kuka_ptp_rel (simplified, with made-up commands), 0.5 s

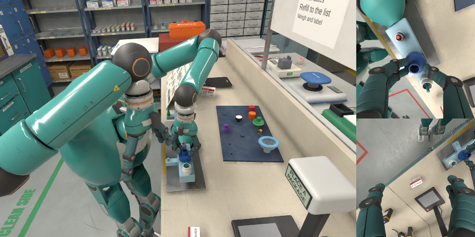R joints 104 70 -52 104 116 -115 -24, 384 -214 325, 0 0 -100, 0 100 0, 126, tips 0 -75 146, 12 74 147, -12 74 147. L joints 121 47 -97 117 -68 68 90, 342 38 130, -3 -1 -100, 100 5 -3, 27, tips 0 23 146, 12 -21 146, -12 -21 146. Torso joints 482. Base. Camera 671 -517 694, -45 71 -54, 86 51 -5

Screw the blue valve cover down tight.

L: PTP_REL {A1 6.60, A2 0.01, A3 -7.69, A4 1.91, A5 2.76, A6 -7.44, A7 55.28}
L: GRIP(8.7)
L: SET_thumb({thumb_x 0.0, thumb_y -10.2, thumb_z -0.1})
L: SET_index({index_x 0.0, index_y 8.1, index_z 0.8})
L: SET_middle({middle_x 0.0, middle_y 8.0, middle_z 0.9})
